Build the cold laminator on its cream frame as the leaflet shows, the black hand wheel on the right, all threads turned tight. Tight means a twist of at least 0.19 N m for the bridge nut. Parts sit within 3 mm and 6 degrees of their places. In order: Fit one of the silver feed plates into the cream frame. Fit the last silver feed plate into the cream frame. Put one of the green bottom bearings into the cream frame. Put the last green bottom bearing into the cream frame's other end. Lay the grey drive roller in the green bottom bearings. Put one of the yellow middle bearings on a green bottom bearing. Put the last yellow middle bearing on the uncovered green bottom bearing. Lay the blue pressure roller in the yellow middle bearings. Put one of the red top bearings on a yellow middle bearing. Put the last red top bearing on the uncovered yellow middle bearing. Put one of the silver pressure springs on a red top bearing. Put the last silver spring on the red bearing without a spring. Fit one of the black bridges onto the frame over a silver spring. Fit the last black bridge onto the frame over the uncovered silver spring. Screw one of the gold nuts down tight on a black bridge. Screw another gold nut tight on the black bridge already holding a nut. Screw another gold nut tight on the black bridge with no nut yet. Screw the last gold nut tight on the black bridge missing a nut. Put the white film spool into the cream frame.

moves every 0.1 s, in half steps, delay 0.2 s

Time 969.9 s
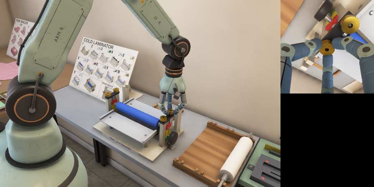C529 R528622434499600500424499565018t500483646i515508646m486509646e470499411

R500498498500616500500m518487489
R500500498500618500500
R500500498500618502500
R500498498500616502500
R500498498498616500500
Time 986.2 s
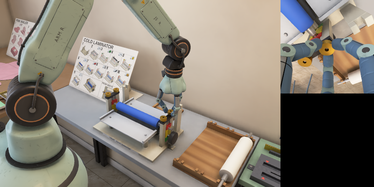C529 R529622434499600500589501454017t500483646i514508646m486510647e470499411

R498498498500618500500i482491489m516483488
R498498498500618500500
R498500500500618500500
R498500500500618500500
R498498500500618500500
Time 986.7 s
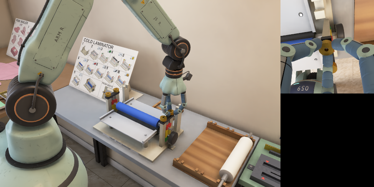C529 R529622434500600500498500400017t500482646i514508646m486509647e470499411

R498498500500616500500
R498500500500612500500
R500498500500570500500
R500498502
Ri484491491m516483488
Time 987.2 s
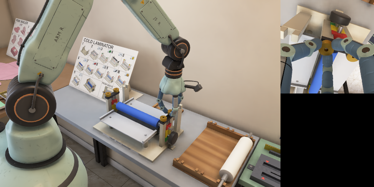C529 R528622434500600500417500445017t500482646i514508646m486509647e470499411

hold
Rt500512495i487493493m513489492
R500498500500494500500t500504499i496497498m504495498
R500500500500482500500t500499500i501500500m499501500
R500500502500442500500t500497500i503502500m498501500
R500500502500402500500t500495499i504502499m496502499
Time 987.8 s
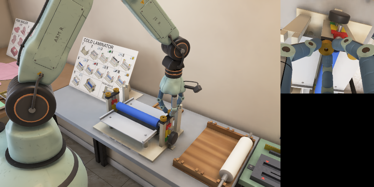C529 R528622434500600500419500441020t500481647i515509646m484509647e470499411

R500500500500386500500t500494499i505502499m494503499
R500500500500384500500t500497500i504502500m496502500
R500500500500382500500
R500500500500382500500
R500500500500382500500i501500501
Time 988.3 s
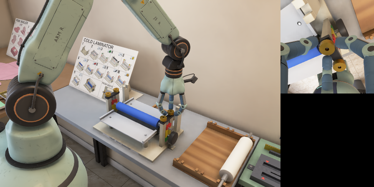C529 R529622434499600500509500400032t500475647i520512646m479512647e470499411

R500500500500380500500
R500500500500382500500
R500500498500382500500
R500500498500382500500
R500500500500382500500
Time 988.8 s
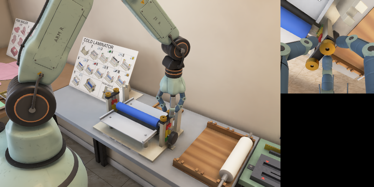C529 R528622434499600500593500464033t500476647i521512647m479512647e470499411

R500500500500382500500
R500500500500382500500
R500500500500382500500
R500500500500382500500
R500500500500384500500
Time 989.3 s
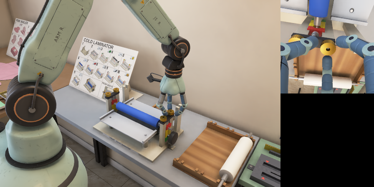C529 R528622434499600500572500569033t500476647i521512647m479512647e470499411

R500500500500382500500
R500500500500380500500
R500500500500382500500
R500500500500382500500
R500500500500380500500
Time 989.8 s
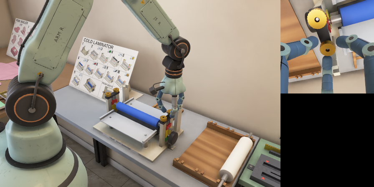C529 R528622434499600500460500591033t500476647i521512647m479512647e470499411

R500500500500384500500
R500500500500382500500
R500500500500382498500
R500500500500390498500
R500500500500430500500
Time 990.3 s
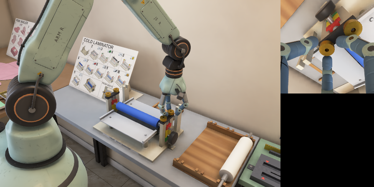C529 R529622434499600500401499516032t500476647i521512647m479512647e470499411

hold
R500500500500496500500
hold
hold
R500500500500504500500t500505500i495497500m505497500
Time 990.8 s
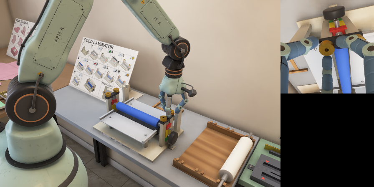C529 R528622434499600500401499484032t500476647i521512647m479512647e470499411

R500500500500506500500
R500500500500508500500t500505500i495497500m505497500
R500500500500508500500t500505500i495497500m505497500
R500500500500506500500t500501500i495497500m501499500
R500500500500514500500t500500499i497499499
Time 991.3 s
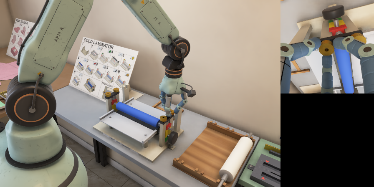C529 R528622434499600500401499490021t500481647i515509647m484510648e470499411

R500500500500554500500t500507497i492496496m509495496
R500500500500594500500t500512495i487493492m515491492
R500500502500614500500t500513495i485493492m516489491
R500500500500618500500t500513494i483493490m517488489
R500500500500618500500t500514493i481492489m519487488
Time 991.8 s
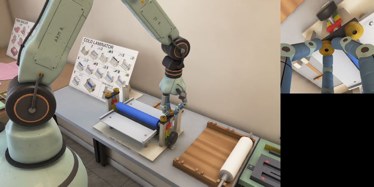C529 R528622434499600500419500558018t500483646i515507646m485510647e470499411

R500500500500616500500t500514493i480492488m520486487
R502500500500618500500
R502500500500618500500i480492489m519486488
R502498500500618500500
R502498498500620500500
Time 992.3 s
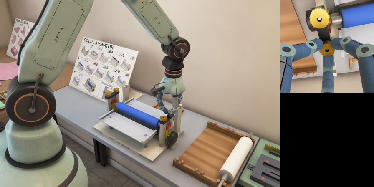C529 R528622434499600500504500600017t500483646i514507646m485510647e470499411

R502500498500618500500i480493488m519485487
R502500498500618500500
R502498498500616500500
R500498498500618500500
R500500496500618500500i479493488m518484487
